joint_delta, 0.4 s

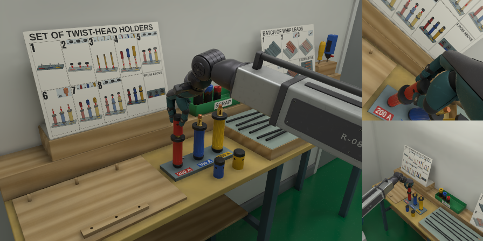R joints -1 99 93 -8 -60 10, 735 5 186, 4 -3 -100, 99 -14 4, 21, tips 14 27 121, 24 61 123, 6 64 123, -8 28 64, -17 31 56. Torso joints 594. Base. Camera 145 581 572, 64 -64 -43, -71 -71 1

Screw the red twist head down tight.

R506501511516484492501t500500500i500501500m500501500r500499500l500500501 B500500500
